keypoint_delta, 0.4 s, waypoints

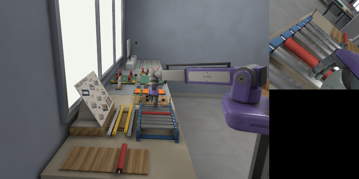R 159 539 1391, 0 100 0, -8 0 -100, 38, tips 15 22 122, 24 71 123, 8 78 123, -8 28 64, -17 31 56. Base. Camera 633, 0 29 96, 100 -1 0

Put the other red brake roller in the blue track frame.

R465463415513500495489501509t500499500i500502500m499496500r499502509l500500509 B500500500
